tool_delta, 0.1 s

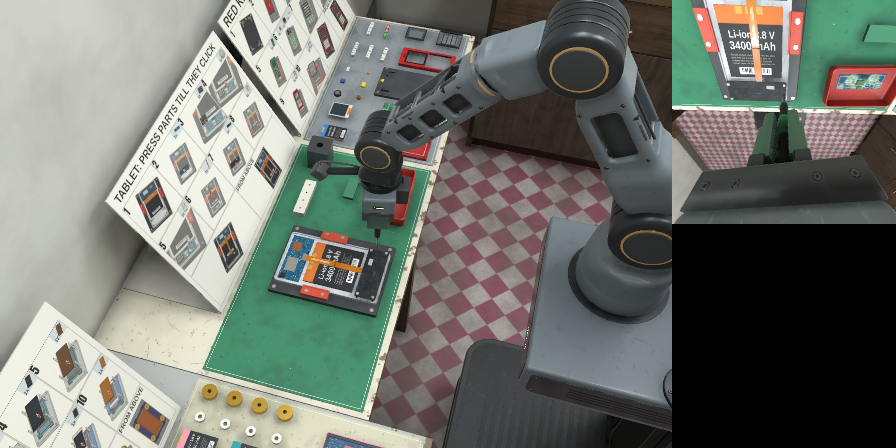R 60 996 768, 0 100 0, 7 0 100, 13. Base. Camera 1121, -1 80 60, 100 1 0

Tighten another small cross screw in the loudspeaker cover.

R492499498500500443494 B500500500
